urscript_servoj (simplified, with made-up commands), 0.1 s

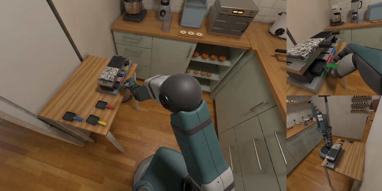R joints -61 42 106 -29 63, 353 609 68, -20 75 -63, 96 27 2, 5, tips 16 31 124, 16 59 125, 7 45 63. Torso joints 639. Base. Head 33 56. Camera 0 212 698, 47 30 -83, 54 -84 0
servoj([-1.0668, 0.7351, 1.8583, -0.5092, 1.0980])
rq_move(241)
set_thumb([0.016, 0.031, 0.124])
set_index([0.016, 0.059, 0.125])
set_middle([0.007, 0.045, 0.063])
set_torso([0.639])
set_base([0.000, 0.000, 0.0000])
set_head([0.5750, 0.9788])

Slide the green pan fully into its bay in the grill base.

servoj([-1.0869, 0.7692, 1.7945, -0.4758, 1.1081])
rq_move(255)
set_thumb([0.017, 0.050, 0.118])
set_index([0.019, 0.041, 0.119])
set_base([0.000, 0.000, 0.0002])
